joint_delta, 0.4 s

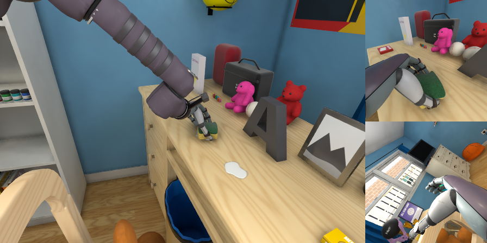R joints -82 83 -54 138 29 -82 137, 541 27 995, 55 82 15, 83 -56 1, 114, tips 15 -24 137, 21 109 141, 4 109 141, -13 110 136, -28 111 118. L joints 33 40 -21 80 85 -30 -19, 481 783 781, 44 37 -82, 46 -87 -14, 69, tips 16 3 140, 21 -81 141, 4 -81 141, -13 -79 136, -28 -77 121. Torso joints 449. Camera 702 208 1146, -43 76 -49, 86 50 2

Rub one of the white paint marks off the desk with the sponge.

L479481491554454488559485t499497500i500503499m500501500r500501500l500499500
